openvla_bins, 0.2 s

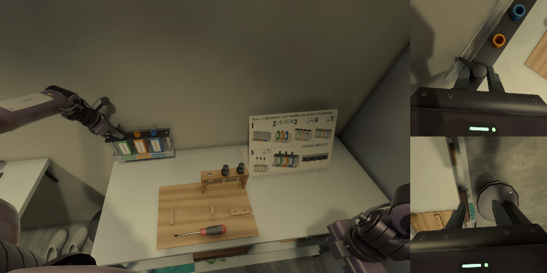R 342 318 495, 5 67 74, 11 73 -67, 50. L -377 -13 819, 38 39 84, 60 58 -55, 31. Base. Head 16 47. Camera 810, 0 -68 -73

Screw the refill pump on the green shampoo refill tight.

128 128 128 128 128 128 116 128 128 128 127 131 131 107 128 128 128 128 128
